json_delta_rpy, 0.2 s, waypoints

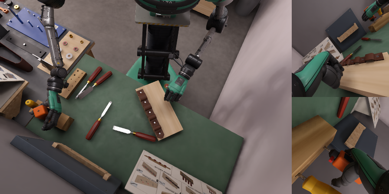R 590 -517 972, 73 -68 -10, 66 73 -13, 78, tips 15 0 124, 21 93 126, 4 93 126, -12 94 122, -28 95 107. L 434 41 918, 43 -26 -87, -74 45 -50, 0, tips 21 -44 81, 18 -48 124, 6 -44 74, -10 -40 66, -22 -39 60. Base. Camera 718 -75 1732, -33 2 -94, -6 100 4

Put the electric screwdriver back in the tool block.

{"right": {"position": {"x": -3.7, "y": 3.4, "z": 5.8}, "rotation": {"roll": 0.2, "pitch": -0.5, "yaw": -1.0}, "grip": 0.79, "thumb": {"thumb_x": 0.1, "thumb_y": 3.0, "thumb_z": 0.0}, "index": {"index_x": 0.0, "index_y": -1.9, "index_z": 0.0}, "middle": {"middle_x": 0.0, "middle_y": -2.4, "middle_z": 0.0}, "ring": {"ring_x": 0.0, "ring_y": -1.9, "ring_z": 0.0}, "little": {"little_x": 0.1, "little_y": -2.0, "little_z": 1.1}}, "left": {"thumb": {"thumb_x": 0.0, "thumb_y": -0.1, "thumb_z": 0.1}, "index": {"index_x": -0.8, "index_y": -0.3, "index_z": -0.2}, "ring": {"ring_x": 0.2, "ring_y": 0.3, "ring_z": 0.3}, "little": {"little_x": 0.2, "little_y": -0.2, "little_z": 0.4}}, "base": {"forward": 0.1, "left": 0.0, "turn_left": 0.0}}
